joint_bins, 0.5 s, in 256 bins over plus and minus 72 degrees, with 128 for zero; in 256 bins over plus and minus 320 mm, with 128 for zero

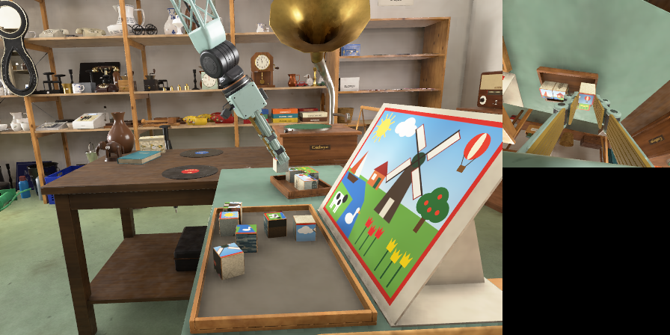R joints -28 47 106 -108 9 -57, 873 389 101, 51 10 -86, -18 98 0, 39. Torso joints 152. Camera 760 -625 307, 2 97 -24, 100 -3 -3

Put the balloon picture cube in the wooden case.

128 132 128 108 129 148 1 128
